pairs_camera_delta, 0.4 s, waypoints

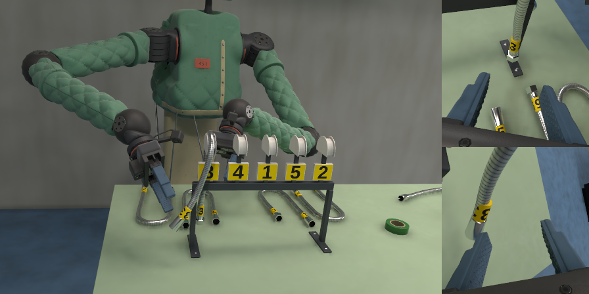R -113 113 846, 47 77 -44, 16 -56 -81, 56. L -15 70 1044, -31 80 -51, -94 -16 31, 56. Camera 522, 7 -95 -30

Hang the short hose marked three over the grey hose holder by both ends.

R: position x=-77 y=-83 z=+54 rotation rx=+12.3 ry=+12.5 rz=-13.9 | L: position x=+42 y=-70 z=+73 rotation rx=-0.1 ry=-0.1 rz=+0.0
